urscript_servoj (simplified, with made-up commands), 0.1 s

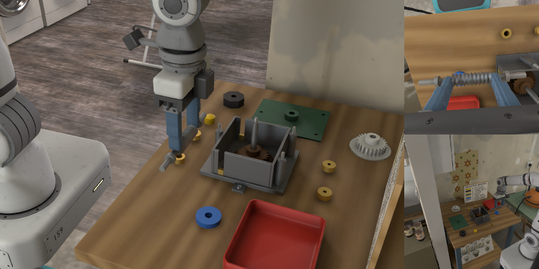R joints -5 -4 120 1 64 8, 418 30 1005, 0 1 -100, 6 100 1, 59. Torso joints 385. Base. Camera 641 -534 1412, -27 78 -56, 95 33 0
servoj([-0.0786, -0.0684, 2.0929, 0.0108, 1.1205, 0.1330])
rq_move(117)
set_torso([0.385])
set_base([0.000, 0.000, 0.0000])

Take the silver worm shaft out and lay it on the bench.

servoj([0.0343, -0.0734, 2.1929, 0.0027, 1.0282, 0.0232])
rq_move(140)
